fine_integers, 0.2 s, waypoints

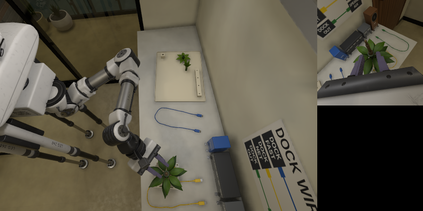R 685 -310 293, 58 -45 -68, -61 -79 0, 35. Base. Camera 704 -344 906, -3 43 -90, 100 -4 -5
68477,-31031,29300,25245,-8639,10999,3506,0,0,0

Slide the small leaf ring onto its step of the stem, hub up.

67586,-27678,30464,25677,-7881,11194,3506,-13,-2,-1
